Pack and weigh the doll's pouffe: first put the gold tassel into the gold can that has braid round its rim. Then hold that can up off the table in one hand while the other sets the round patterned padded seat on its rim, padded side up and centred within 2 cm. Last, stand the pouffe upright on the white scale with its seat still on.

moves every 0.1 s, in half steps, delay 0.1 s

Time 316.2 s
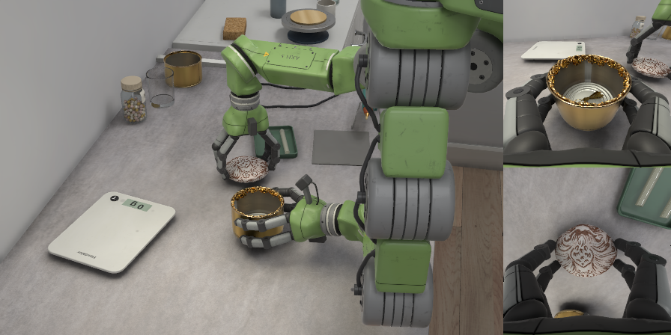C533 R493726608500600500594500533086t519447647i518548647m482551646r482447646e558649569 L498721555415527545547500588092t518557647i518448647m482447647r482557647e546681453

R500396496500468498500 L443460538500496502500
R496392490500462498500t500506500i500488499m500488499r500515499 L437478540500496500500
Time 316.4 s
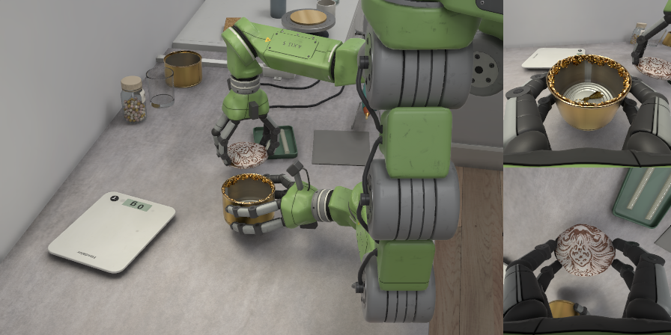C533 R493716608499600501591501541082t519448647i518546647m482548647r482450646e559646568 L492716558414526544546500589092t518557647i518448647m482447647r482557647e546681455

R493394476498460498500t500507500i500487499m500486499r500517499 L443490538
R487404454498460498500t500508500i500485498m500484499r500519499 L455496529502498500500
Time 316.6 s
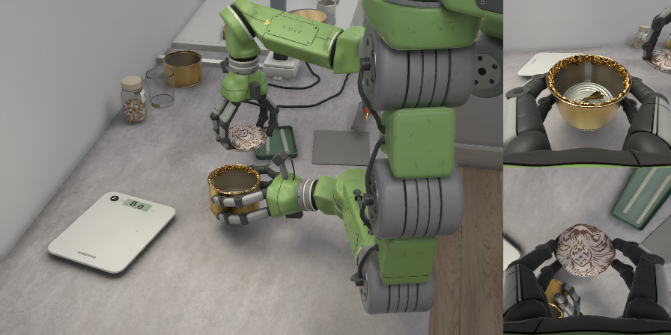C533 R492705607499600501585500553079t519450647i518545647m482547646r482450646e559642567 L486714563414526543544500590092t518557647i518448647m482447647r482557647e546681459

R482420431500460498500t500508500i500484498m500483499r500522499 L471496519
R475446411500460498500t500509500i500482498m500481499r500523498 L486498508
